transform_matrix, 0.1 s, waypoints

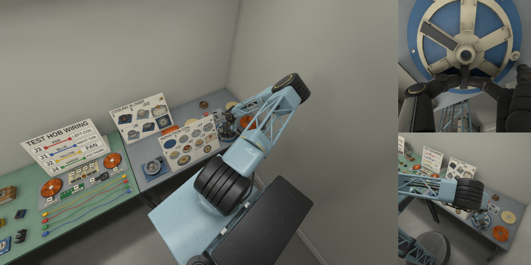R 390 -521 20, -4 0 -100, -67 -75 3, 11, tips 0 -19 159, 30 114 165, 0 16 160, -30 114 165. Base. Camera -6 155 1132, 43 -38 -82, -67 -75 0
matrix: 0.745 -0.666 -0.038 0.390 -0.667 -0.745 -0.002 -0.521 -0.027 0.027 -0.999 0.020; gripper: 0.011; thumb: 0.000 -0.019 0.159; index: 0.030 0.114 0.165; middle: 0.000 0.016 0.160; ring: -0.030 0.114 0.165
base: 0.000 0.000 0.000

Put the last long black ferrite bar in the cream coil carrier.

matrix: 0.739 -0.673 -0.038 0.395 -0.673 -0.739 -0.014 -0.523 -0.018 0.036 -0.999 0.045; gripper: 0.013; thumb: 0.000 -0.019 0.158; index: 0.030 0.124 0.159; ring: -0.030 0.123 0.158
